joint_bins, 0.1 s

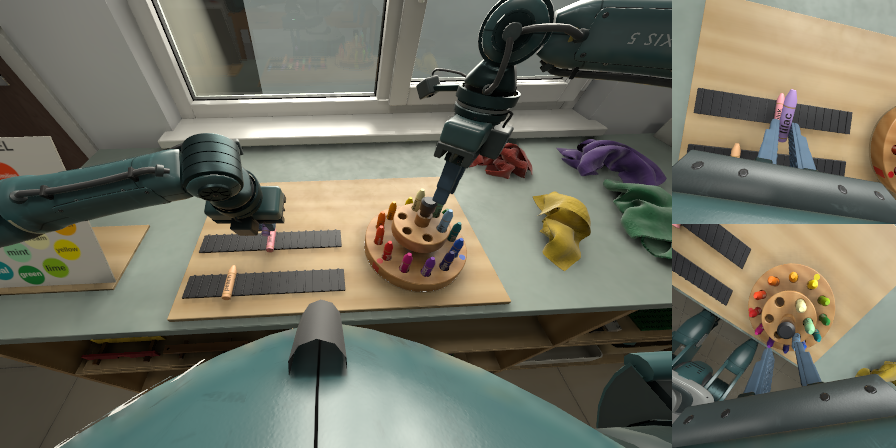R joints 117 49 -108 109 -66 88 8, 409 -198 196, -9 6 -99, 74 -67 -11, 29. L joints 76 41 -80 124 60 -90 77, 436 117 98, 39 -4 -92, -6 -100 2, 14. Torso joints 281. Base. Head -3 49. Camera 107 -4 467, 66 -3 -75, -5 -100 0

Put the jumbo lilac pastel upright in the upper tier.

122 120 132 118 135 131 114 68 130 118 125 133 114 122 139 21 128 128 128 128 128 128
